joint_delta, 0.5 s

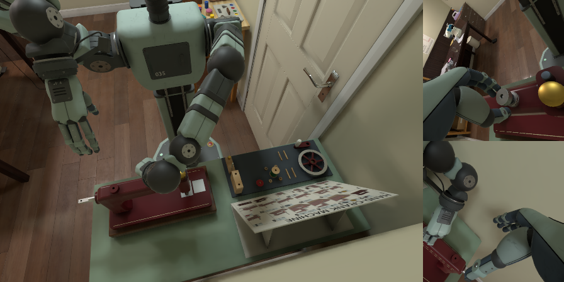R joints 161 38 65 111 78 -24 -20, 438 -185 478, 0 0 -100, 100 0 0, 81, tips 13 -10 103, 18 89 104, 3 90 105, -11 90 102. L joints 113 -13 41 52 -10 -79 -105, 470 -110 250, 2 -3 -100, 84 54 0, 30, tips 13 -18 104, 20 -60 105, 5 -60 105, -9 -35 54. Torso joints 782. Base. Camera 750 -7 849, -52 13 -85, 24 97 0

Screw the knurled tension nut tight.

R500501499500500500499500 L500498500498502500502502t500501500i500499500m500499500r500501502 B500500500
